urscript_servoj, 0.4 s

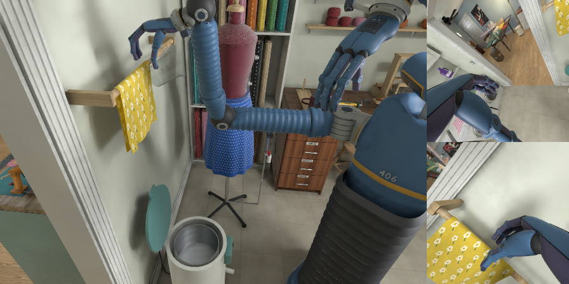R joints 88 43 -18 89 7 -114 22, 710 -635 1509, 29 -30 -91, 64 -65 41, 49, tips 15 9 144, 23 73 142, 6 73 142, -10 73 138. L joints 143 19 -87 92 104 -97 74, 530 -82 1536, 0 0 -100, -100 0 0, 116, tips 15 27 139, 23 -111 142, 6 -111 142, -11 -111 137. Torso joints 371. Camera 1048 139 1755, -51 -64 -57, -79 62 0
servoj([1.5396, 0.7474, -0.3129, 1.5565, 0.1219, -1.9901, 0.3921]) # right
rq_move(148) # right
set_thumb([0.015, 0.009, 0.144]) # right
set_index([0.023, 0.073, 0.142]) # right
set_middle([0.006, 0.073, 0.142]) # right
set_ring([-0.010, 0.073, 0.138]) # right
servoj([2.4949, 0.3365, -1.5261, 1.6105, 1.8074, -1.6846, 1.2942]) # left
rq_move(0) # left
set_thumb([0.015, 0.027, 0.139]) # left
set_index([0.023, -0.111, 0.142]) # left
set_middle([0.006, -0.111, 0.142]) # left
set_ring([-0.011, -0.111, 0.137]) # left
set_torso([0.371])

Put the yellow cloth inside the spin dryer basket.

servoj([1.6129, 0.7143, -0.3248, 1.3611, 0.1257, -1.9597, 0.3563]) # right
set_ring([-0.010, 0.074, 0.138]) # right
servoj([2.4957, 0.3376, -1.5254, 1.6116, 1.8081, -1.6850, 1.2948]) # left
